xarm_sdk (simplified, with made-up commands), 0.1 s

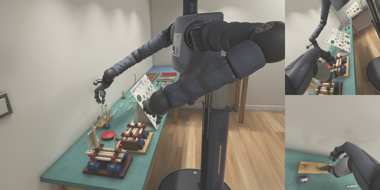R 569 -260 165, 0 0 -100, 70 -71 0, 18, tips 15 30 124, 23 63 125, 6 64 126, -10 40 67, -22 39 60. L 297 283 268, 0 -39 -92, 1 92 -39, 20, tips 15 -29 125, 23 -64 125, 7 -65 125, -10 -40 66, -21 -39 60. Base. Camera 429 975 620, -11 -94 -33, -99 14 -7
right.set_servo_cartesian([568.8, -260.4, 165.5, 179.9, 0.0, 44.4])
right.set_gripper_position(163)
right.move_thumb(15.4, 30.1, 124.4)
right.move_index(23.3, 63.3, 125.2)
right.move_middle(5.9, 63.6, 125.8)
right.move_ring(-9.8, 40.3, 66.5)
right.move_little(-21.5, 38.6, 59.8)
left.set_servo_cartesian([296.7, 282.6, 267.5, -156.9, 0.0, 179.4])
left.set_gripper_position(180)
left.move_thumb(15.0, -28.9, 124.8)
left.move_index(23.4, -63.8, 125.0)
left.move_middle(6.7, -64.8, 125.4)
left.move_ring(-9.7, -40.1, 65.9)
left.move_little(-21.3, -38.7, 59.5)
base.move(0.0, 0.0, 0.0)

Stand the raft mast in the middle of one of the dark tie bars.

right.set_servo_cartesian([567.0, -258.0, 146.4, 179.9, 0.0, 44.5])
right.set_gripper_position(166)
right.move_thumb(15.3, 29.6, 124.4)
right.move_index(23.3, 62.5, 125.2)
right.move_middle(5.9, 63.8, 125.8)
right.move_ring(-9.8, 40.3, 66.7)
right.move_little(-21.3, 38.6, 59.7)
left.set_servo_cartesian([296.7, 282.8, 267.3, -156.9, 0.0, 179.4])
left.move_thumb(15.2, -29.2, 124.8)
left.move_middle(6.7, -64.7, 125.5)
left.move_ring(-9.8, -40.4, 66.1)
left.move_little(-20.8, -38.8, 58.8)
